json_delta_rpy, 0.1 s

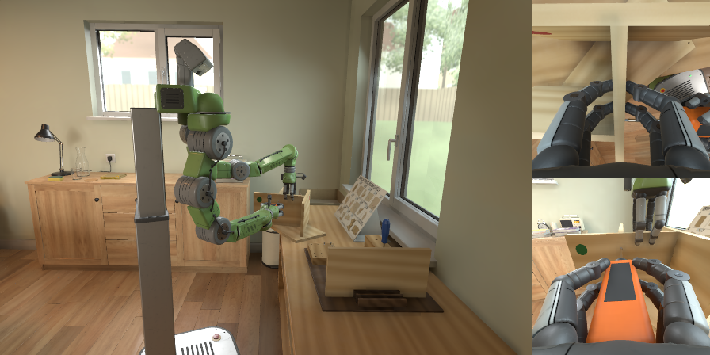R 465 187 888, 55 83 -7, 83 -55 -1, 29, tips 19 -22 144, 18 23 144, -18 26 146, -18 -25 145. L 591 267 907, 4 2 -100, -58 -82 -4, 7, tips 18 10 144, 18 -14 146, -18 -13 145, -18 11 144. Base. Camera -108 -1219 1362, 34 92 -20, 94 -35 1

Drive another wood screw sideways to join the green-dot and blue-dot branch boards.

{"right": {"grip": 0.11}, "left": {"grip": 0.00}}
